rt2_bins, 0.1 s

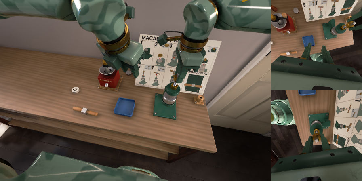R 459 -88 1091, 1 -2 -100, 99 13 0, 27. L 400 84 1142, 32 -15 -93, -41 -91 0, 35. Base. Camera 134 14 1383, 61 12 -78, 19 -98 0

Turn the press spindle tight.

0 128 128 128 129 128 87 226 128 128 128 128 128 128 175 128 128 128
